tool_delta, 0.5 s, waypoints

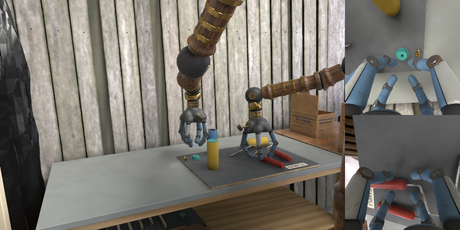R 402 448 1186, 8 99 -15, 29 13 95, 65, tips 0 -42 178, 42 0 179, 0 42 178, -40 -1 179. L 92 398 1262, 0 100 0, -49 0 -87, 47, tips 0 33 179, 33 0 179, 0 -34 179, -34 0 179. Base. Camera 491, -1 20 98, 100 4 0

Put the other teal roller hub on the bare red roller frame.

R462475519485513492501t500500500i501500500m500500500r499500500 L501500499500500500486t500492497i490500497m500510497r509500497 B500500500
